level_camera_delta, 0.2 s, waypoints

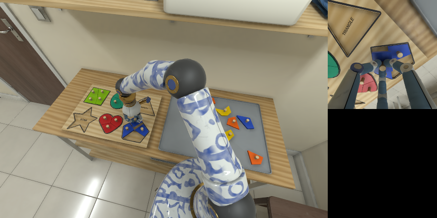R -155 693 414, 1 100 -1, -3 -1 -100, 8, tips 0 -11 146, 10 6 146, -11 6 146. Base. Camera 1526, 0 82 57, 100 0 0

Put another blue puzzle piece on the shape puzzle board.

R498514502500497501492t500507497i490494495m510494495 B500500500
